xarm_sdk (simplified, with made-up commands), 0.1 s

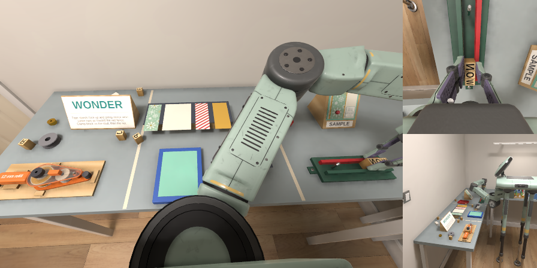R 426 -516 55, 6 9 -99, 100 -2 6, 24. Base. Head -3 52. Camera 231 -4 461, 62 -3 -79, -5 -100 0
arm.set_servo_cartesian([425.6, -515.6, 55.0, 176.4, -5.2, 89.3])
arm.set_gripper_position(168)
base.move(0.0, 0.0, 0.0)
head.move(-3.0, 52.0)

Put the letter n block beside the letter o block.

arm.set_servo_cartesian([426.6, -515.6, 54.0, 176.4, -4.7, 89.3])
arm.set_gripper_position(240)
base.move(0.0, -0.1, 0.0)
head.move(-3.2, 51.9)
